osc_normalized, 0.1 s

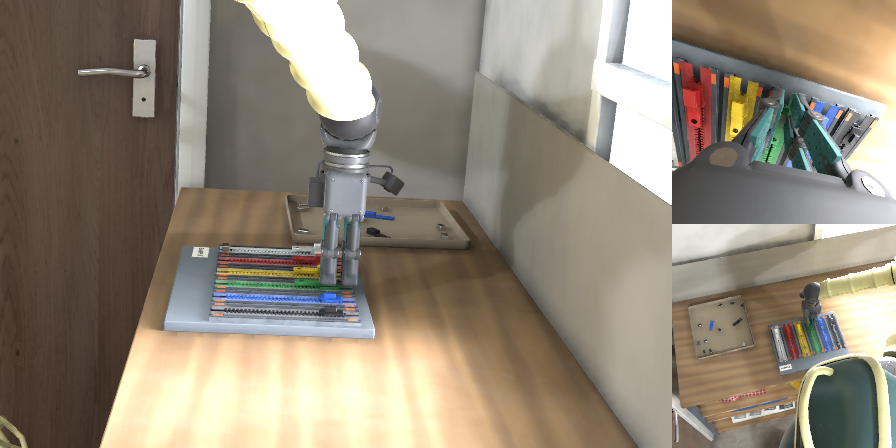R 531 -493 46, 0 0 -100, -55 -84 0, 12. Base. Camera -390 -1676 509, 59 77 -26, 80 -59 6

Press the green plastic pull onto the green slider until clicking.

[0.001, 0.000, 0.011, 0.000, 0.000, 0.000, 1.00, 0.000, 0.000, 0.000]
